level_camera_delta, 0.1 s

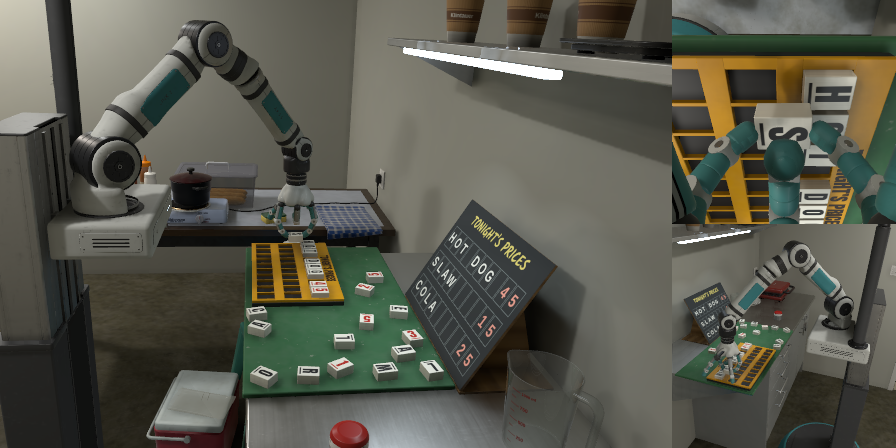R -92 574 1598, 1 100 0, 70 -1 -72, 95, tips 0 -119 127, 111 -36 129, 17 21 147, 13 -17 93, -27 -9 147. Base. Camera 653, 2 32 95, 100 -5 0

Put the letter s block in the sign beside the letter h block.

R475505512500502501485t500501500i500500500m491492495r500501500l511507495 B500500500
